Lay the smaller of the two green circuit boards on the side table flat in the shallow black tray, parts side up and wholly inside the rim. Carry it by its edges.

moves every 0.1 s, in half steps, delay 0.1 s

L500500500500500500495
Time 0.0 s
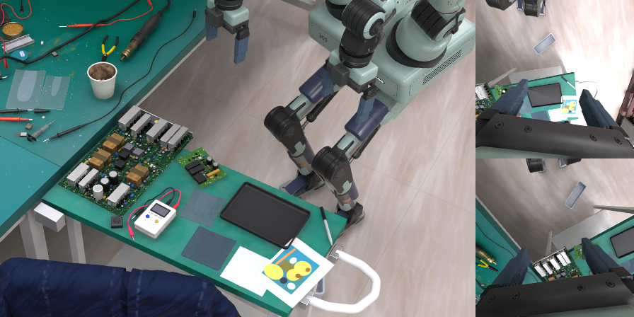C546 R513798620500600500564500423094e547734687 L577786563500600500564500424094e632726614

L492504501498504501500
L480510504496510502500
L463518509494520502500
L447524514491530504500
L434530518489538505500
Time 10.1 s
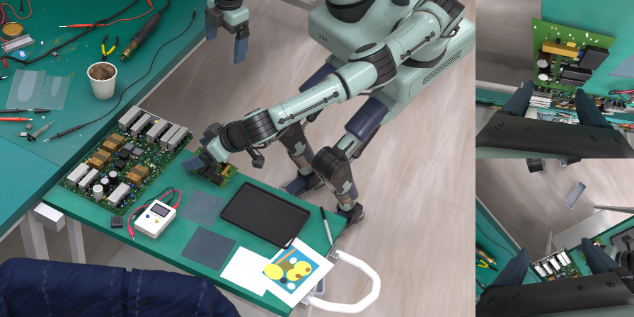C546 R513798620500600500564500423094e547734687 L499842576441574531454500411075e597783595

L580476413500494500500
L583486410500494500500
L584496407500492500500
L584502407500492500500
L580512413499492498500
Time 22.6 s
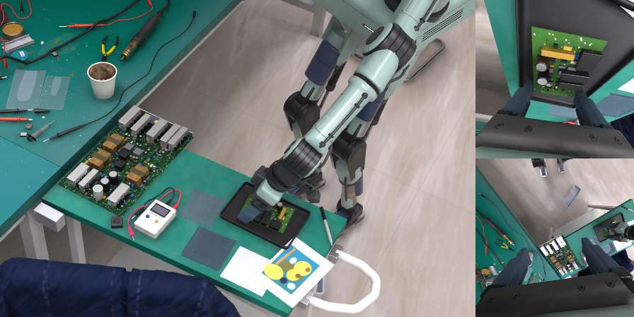C546 R513754620500600500564500423094e544683688 L531848543460590517461500408074e599761582

L500504500500500500506
hold
hold
L500496500
L500480500
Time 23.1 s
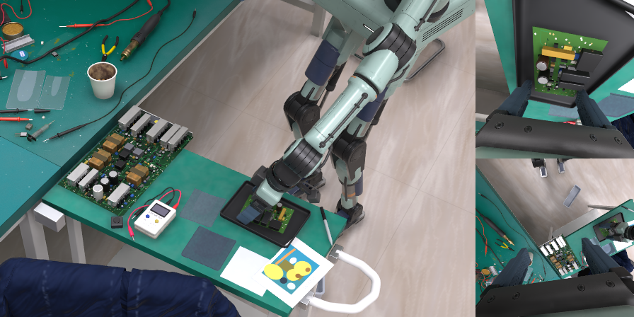C546 R513754620500600500564500423094e544683688 L531848543460590517461500408080e599762582

L503454503
L508428508
L518414516
L524412525
L528422529500500500514
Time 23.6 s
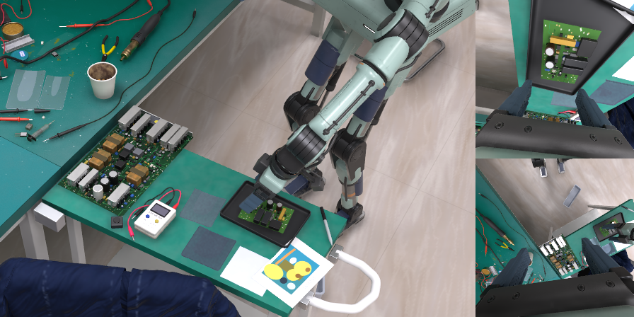C546 R513754620500600500564500423094e544683688 L532839544460590517461500408080e603750579

L529440531
L524460525
L515480515
hold
hold
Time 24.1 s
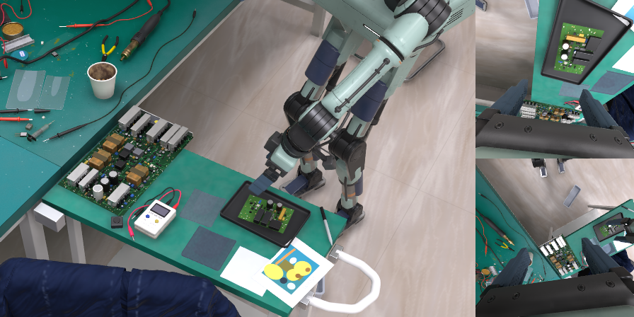C546 R513754620500600500564500423094e544683688 L537827549460590517461500408094e610733577

hold
hold
hold
hold
hold
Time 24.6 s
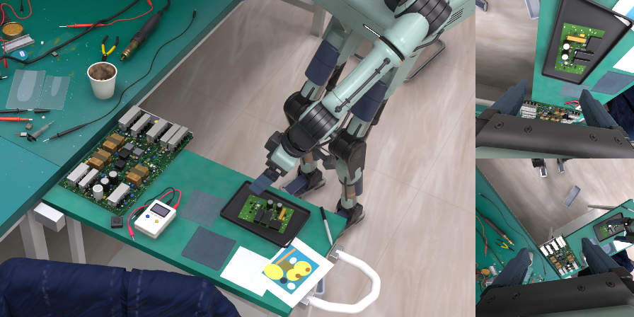C546 R513754620500600500564500423094e544683688 L537827549460590517461500408094e610733577

hold
hold
hold
hold
hold
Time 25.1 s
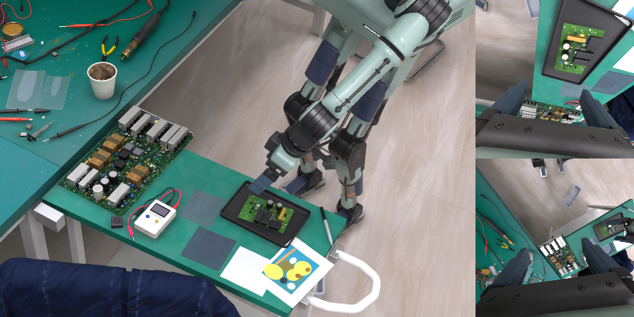C546 R513754620500600500564500423094e544683688 L537827549460590517461500408094e610733577

done
